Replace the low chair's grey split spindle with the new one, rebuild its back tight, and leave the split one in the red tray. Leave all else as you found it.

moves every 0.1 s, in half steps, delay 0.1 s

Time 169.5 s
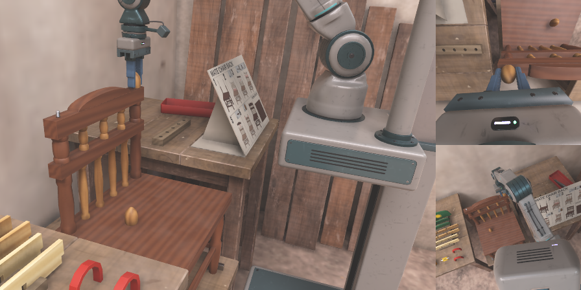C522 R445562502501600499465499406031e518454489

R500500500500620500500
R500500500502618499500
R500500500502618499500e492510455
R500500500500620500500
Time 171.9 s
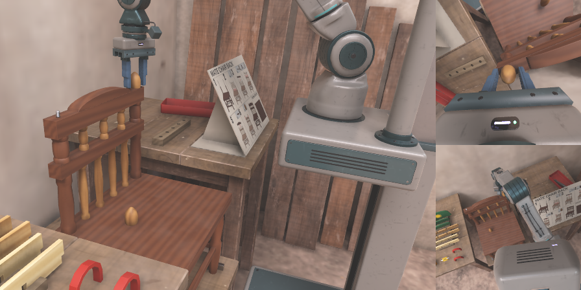C522 R445562502501600499449500414044e517455488

R500500500500382500500e504500528
R500500500500380500500
R501500502500380500500
R501500502500390500500
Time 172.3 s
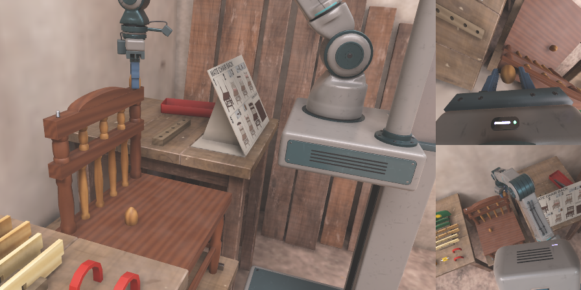C522 R445562502501600500536499407044e518454495

R500500500500432500500
R500500500500476500500
R500500500500496500500
hold
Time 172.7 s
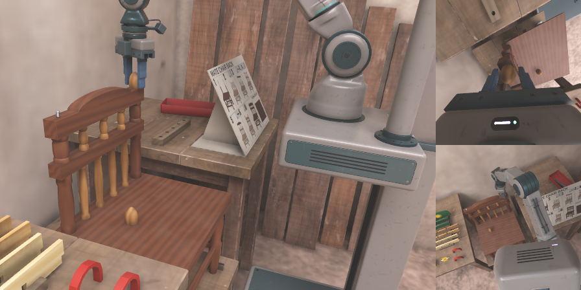C522 R445562502501600499578499437044e519455500

R500500500500508500460
R500500500500546500460
R500498500500584500465
R500498500500602500500
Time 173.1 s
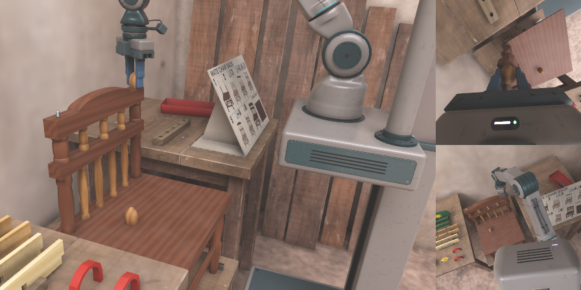C522 R445562502501600499574499433030e519455498

R500498500500606500500
R500498500500608500500
R500498500500608500500
R500498500500606500500
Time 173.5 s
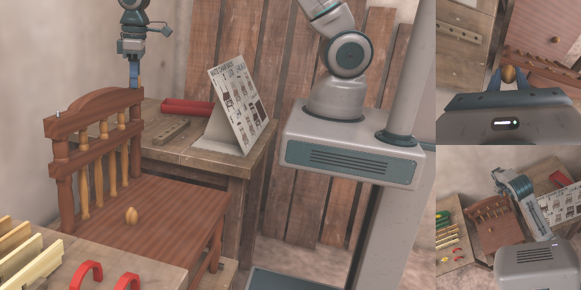C522 R445562502501600499497500400030e518454492

R500498500500604500500
R500498500500596500500
R500498500500584500500
R500498500500568500500
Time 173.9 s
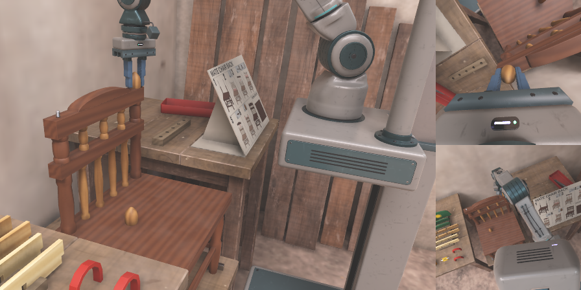C522 R445562502501600500429500430030e517455485

R500498500500556500500
R500498500500552500500
R500498500500548500500
R500498500500536500500
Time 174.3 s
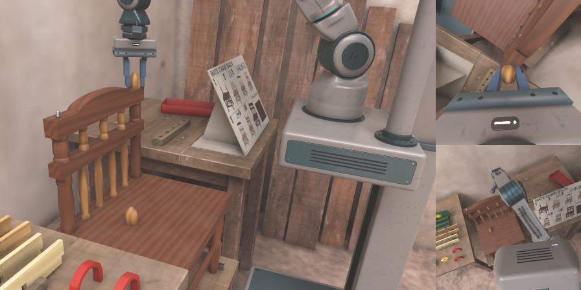C522 R445562502501600499407501464030e516456481

R500500500500492500500
hold
hold
hold
